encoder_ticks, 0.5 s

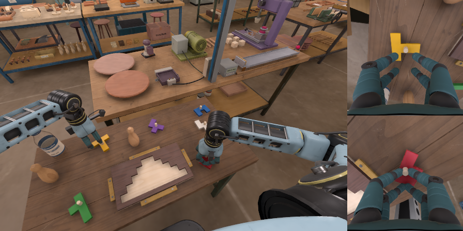R joints 14 65 -39 130 -123 89 -7, 331 -253 30, 0 0 -100, -52 -85 0, 6, tips 19 -10 130, 19 12 131, -19 5 130, -19 -5 130. L joints 83 27 -100 68 -91 76 -118, 565 158 63, 0 0 -100, -94 -34 0, 26, tips 19 21 131, 19 -21 131, -19 -21 131, -19 21 131. Torso joints 576. Base. Camera 126 -30 605, 61 -24 -75, -37 -93 0
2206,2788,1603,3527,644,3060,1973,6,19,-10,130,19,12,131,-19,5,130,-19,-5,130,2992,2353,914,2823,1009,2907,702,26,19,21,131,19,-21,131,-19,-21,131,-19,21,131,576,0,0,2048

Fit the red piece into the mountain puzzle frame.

2230,2799,1622,3563,678,3096,1976,0,19,5,123,19,-13,118,-19,-17,117,-19,16,116,2992,2353,914,2824,1009,2907,702,26,19,21,131,19,-21,132,-19,-21,132,-19,22,131,576,0,0,2048
